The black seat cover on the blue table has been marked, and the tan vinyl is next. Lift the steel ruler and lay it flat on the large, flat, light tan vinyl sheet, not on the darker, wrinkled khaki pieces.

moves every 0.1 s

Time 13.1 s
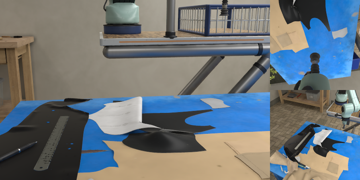C514 R555501449500600500488500599040e513412524

R500499501
R494501500500498500500
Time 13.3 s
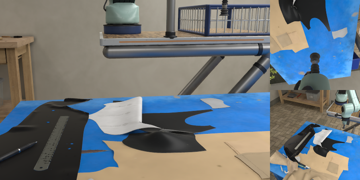C514 R555501449500600500488500599040e513412524

R485505497500494500500
R474510494500490500500
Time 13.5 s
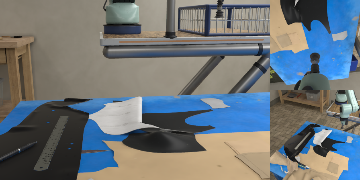C514 R550503448500600500482500598040e511412523

R466513492500486500500
R461516491500484500500
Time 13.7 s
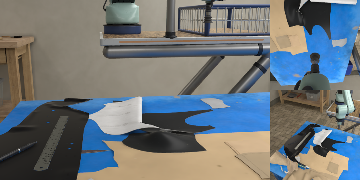C514 R542506446500600500471500596040e507412521

R458517490500483500500
R456518490500482500500
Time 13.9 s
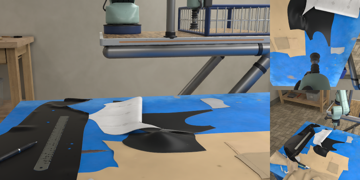C514 R532510443500600500458500591040e501413519

R457518490499482500500
R458518491499483500500
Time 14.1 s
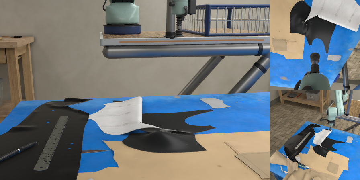C514 R523514441500600500446500584040e495415517

R458519491500483500500
R457520490500482501500
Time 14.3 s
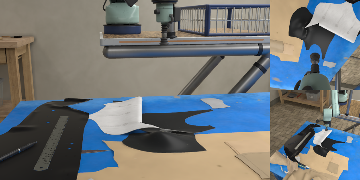C514 R513519438500600500435500576040e489417515

R457520489500482500500e469516490
R458520490500483500500e468517490
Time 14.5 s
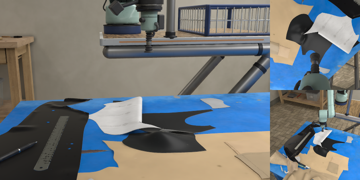C514 R506523436500600500428500569040e483421512

R458520491500483500500
R459521491500483500500
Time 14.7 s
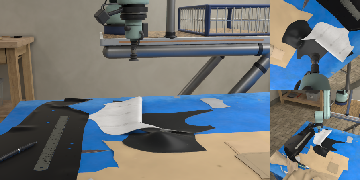C514 R494529433500600500417500556040e476425510

R458522490499483500500
R460523491499482500500
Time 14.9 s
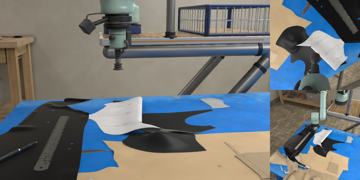C514 R485534431500600500411500545040e470430508

R460524491500482500500
R460524491500483500500
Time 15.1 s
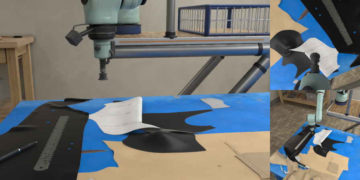C514 R476539429500600500405500532040e464435507

R461525491499483500500
R462526491499482501500
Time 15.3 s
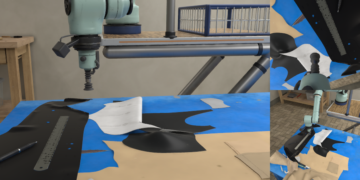C514 R467545426500600500402500519040e459442506

R463528491500482501500
R466528492500484500500
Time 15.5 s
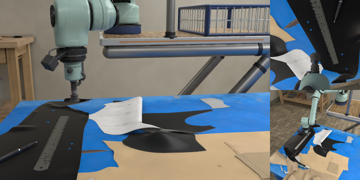C514 R459552424500600501400500506040e455450505

R470527493499485500500
R476523495499489500500
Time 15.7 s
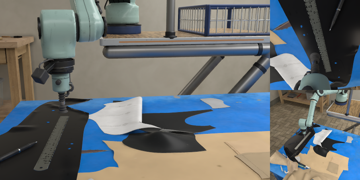C514 R454557423500600500400500497040e452457504

R483519497500494500500
R489512498
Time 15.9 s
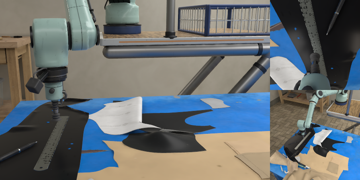C514 R450561422500600500400501492040e450463504

hold
hold
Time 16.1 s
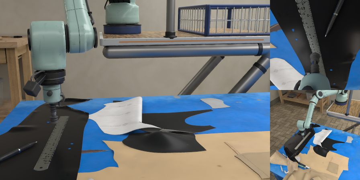C514 R449563421500600500400501492040e450465504

hold
hold
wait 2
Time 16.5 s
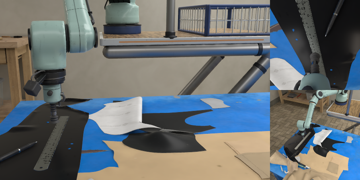C514 R449563421500600500400500492040e450465504

R501497502
hold
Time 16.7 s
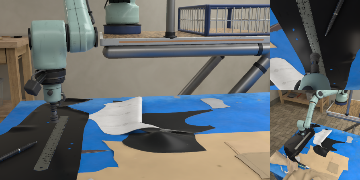C514 R449562422500600500400500492040e450464504

R501498501
hold
hold
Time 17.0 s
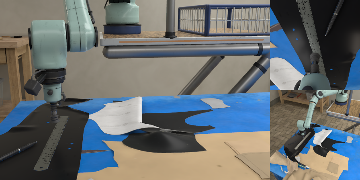C514 R449562422500600500400500492040e450464504

R501506500500500500460
R501513499
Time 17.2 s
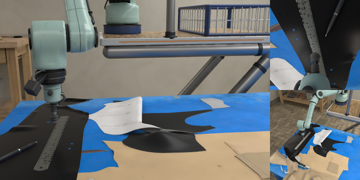C514 R449562421500600500400500492040e451466504

R500516499
R500515500
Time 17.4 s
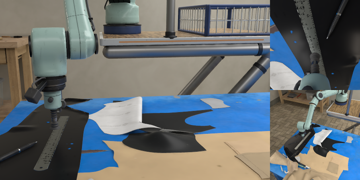C514 R449567421500600501400501492000e451469503

R501512501
R501508501
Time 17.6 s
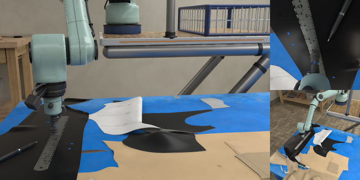C514 R449570421501600501400501492000e452472503

R501506501
R501504501
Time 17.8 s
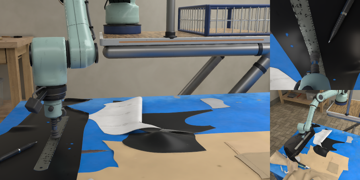C514 R449572421500600500400500492000e452474503

R501501501
hold
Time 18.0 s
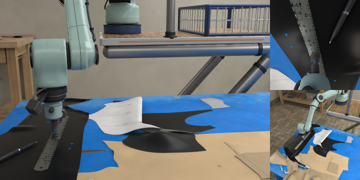C514 R449573421500600500400500492000e453474503

hold
hold
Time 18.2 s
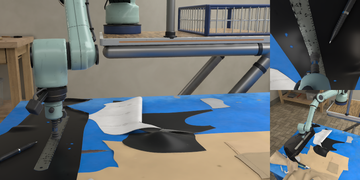C514 R449572421500600500400500492000e453474503

hold
R500500500
hold
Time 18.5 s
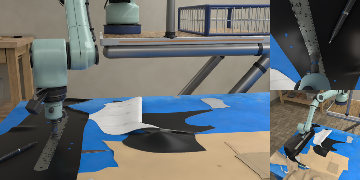C514 R449573421500600500400500492000e453474503

R500500501
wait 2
R500496500e496497501
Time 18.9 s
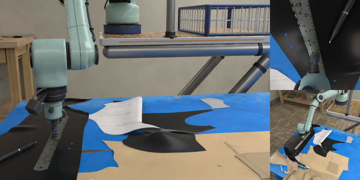C514 R449573421500600500400500492000e453474503

R500491501e495492502
R501484500e495486502
